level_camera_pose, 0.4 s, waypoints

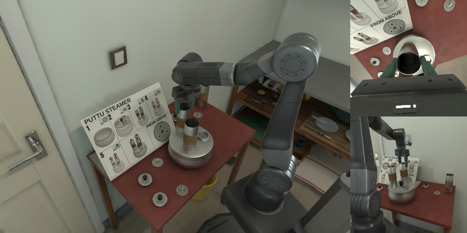R 66 658 781, -3 100 6, 88 0 48, 57. Base. Camera 916, 3 67 74, 100 -4 0
R517664445497600506588500548057 B500500500

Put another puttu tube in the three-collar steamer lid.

R517665445496600506588500547072
